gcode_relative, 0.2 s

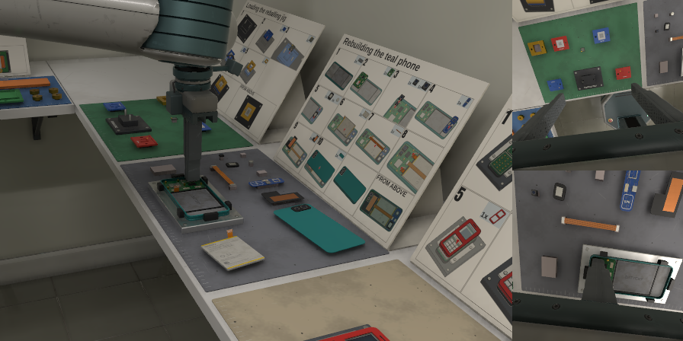R 566 -112 854, 0 0 -100, 3 -100 0, 0. L 554 247 1073, 0 0 -100, 0 -100 0, 128. Base. Camera 229 -1166 1314, 37 85 -38, 92 -39 4

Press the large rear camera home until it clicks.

T1 G91 G1 X0.3 Y0.1 Z9.6 A0.0 B-0.1 C-0.5 S0.0
